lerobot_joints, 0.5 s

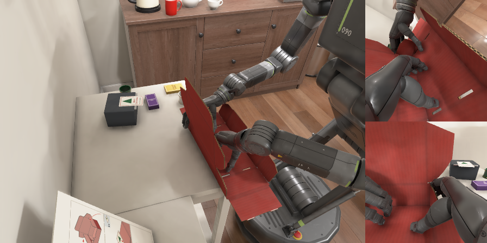R joints 3 16 -22 97 10 -23 50, 500 -90 810, 41 60 -69, 91 -25 33, 86, tips 20 -4 124, 21 98 125, 4 95 125, -13 96 122, -28 96 107. L joints 43 31 -63 89 68 -50 -50, 465 51 799, 26 -1 -96, -4 100 -2, 79, tips 15 -1 125, 22 -92 126, 4 -98 125, -12 -99 121, -27 -98 106. Torso joints 342. Base. Camera 735 518 1444, -20 -71 -68, -96 27 0
{"right_j1.pos": 3.0, "right_j2.pos": 16.1, "right_j3.pos": -22.3, "right_j4.pos": 96.5, "right_j5.pos": 9.7, "right_j6.pos": -23.0, "right_j7.pos": 50.2, "right_grip.pos": 89, "right_thumb_x.pos": 20.4, "right_thumb_y.pos": -4.4, "right_thumb_z.pos": 124.0, "right_index_x.pos": 20.9, "right_index_y.pos": 97.6, "right_index_z.pos": 124.9, "right_middle_x.pos": 3.9, "right_middle_y.pos": 94.8, "right_middle_z.pos": 125.4, "right_ring_x.pos": -12.6, "right_ring_y.pos": 95.6, "right_ring_z.pos": 122.0, "right_little_x.pos": -27.7, "right_little_y.pos": 96.2, "right_little_z.pos": 106.5, "left_j1.pos": 43.1, "left_j2.pos": 31.0, "left_j3.pos": -63.0, "left_j4.pos": 89.0, "left_j5.pos": 67.7, "left_j6.pos": -49.9, "left_j7.pos": -50.3, "left_grip.pos": 82, "left_thumb_x.pos": 15.0, "left_thumb_y.pos": -1.4, "left_thumb_z.pos": 125.4, "left_index_x.pos": 21.7, "left_index_y.pos": -92.1, "left_index_z.pos": 126.3, "left_middle_x.pos": 4.2, "left_middle_y.pos": -98.3, "left_middle_z.pos": 125.4, "left_ring_x.pos": -12.2, "left_ring_y.pos": -99.3, "left_ring_z.pos": 121.5, "left_little_x.pos": -27.4, "left_little_y.pos": -97.7, "left_little_z.pos": 105.8, "t1.pos": 341.7, "forward.pos": 0.0, "left.pos": 0.0, "turn_left.pos": 0.0}

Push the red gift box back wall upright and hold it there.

{"right_j1.pos": 2.6, "right_j2.pos": 16.2, "right_j3.pos": -22.7, "right_j4.pos": 95.6, "right_j5.pos": 8.8, "right_j6.pos": -21.6, "right_j7.pos": 49.2, "right_grip.pos": 92, "right_thumb_x.pos": -1.4, "right_thumb_y.pos": -9.3, "right_thumb_z.pos": 119.0, "right_index_x.pos": 23.3, "right_index_y.pos": 93.8, "right_index_z.pos": 126.0, "right_middle_x.pos": 3.9, "right_middle_y.pos": 94.9, "right_middle_z.pos": 125.3, "right_ring_x.pos": -12.6, "right_ring_y.pos": 95.4, "right_ring_z.pos": 122.0, "right_little_x.pos": -27.7, "right_little_y.pos": 96.2, "right_little_z.pos": 106.6, "left_j1.pos": 45.3, "left_j2.pos": 36.1, "left_j3.pos": -60.6, "left_j4.pos": 105.0, "left_j5.pos": 61.7, "left_j6.pos": -58.7, "left_j7.pos": -32.5, "left_grip.pos": 88, "left_thumb_x.pos": 15.2, "left_thumb_y.pos": 3.2, "left_thumb_z.pos": 124.6, "left_index_x.pos": 21.3, "left_index_y.pos": -96.2, "left_index_z.pos": 125.7, "left_middle_x.pos": 4.2, "left_middle_y.pos": -98.1, "left_middle_z.pos": 125.4, "left_ring_x.pos": -12.2, "left_ring_y.pos": -97.3, "left_ring_z.pos": 121.5, "left_little_x.pos": -28.4, "left_little_y.pos": -97.7, "left_little_z.pos": 105.8, "t1.pos": 341.5, "forward.pos": 0.0, "left.pos": 0.0, "turn_left.pos": 0.0}
